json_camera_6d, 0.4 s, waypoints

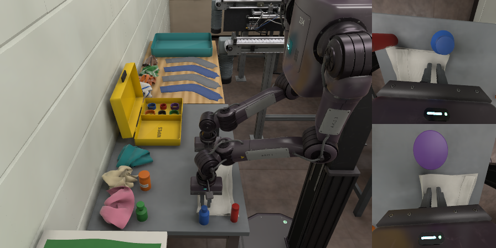R 94 162 1287, 3 81 58, 100 -1 -4, 12. L 73 296 1106, 3 81 58, -100 0 4, 12. Base. Camera 905, -2 -81 -59
{"right": {"position": [0.094, 0.162, 1.287], "rotation": [0.027, -0.584, 0.811, 0.999, -0.009, -0.039], "gripper": 0.012}, "left": {"position": [0.073, 0.296, 1.106], "rotation": [-0.033, 0.583, -0.812, -0.999, 0.001, 0.041], "gripper": 0.012}, "base": [0.000, 0.000, 0.000]}

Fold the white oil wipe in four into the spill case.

{"right": {"position": [0.100, 0.162, 1.288], "rotation": [0.027, -0.584, 0.812, 0.999, -0.009, -0.039], "gripper": 0.012}, "left": {"position": [0.080, 0.299, 1.109], "rotation": [-0.033, 0.583, -0.812, -0.999, 0.001, 0.042], "gripper": 0.012}, "base": [0.000, 0.000, 0.000]}
